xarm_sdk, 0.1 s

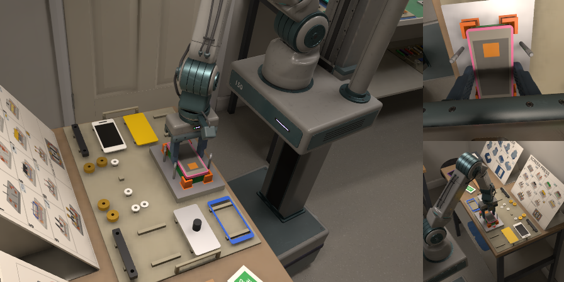R 454 112 60, 0 0 -100, 99 -11 0, 58. Base. Camera 878 689 746, -49 -57 -66, -83 54 14
arm.set_servo_cartesian([454.4, 112.1, 60.2, 179.9, -0.1, 83.7])
arm.set_gripper_position(445)
base.move(0.0, 0.0, 0.0)

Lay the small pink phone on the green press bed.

arm.set_servo_cartesian([454.4, 112.2, 48.7, 179.8, -0.1, 83.8])
arm.set_gripper_position(412)
base.move(-0.1, 0.0, 0.0)
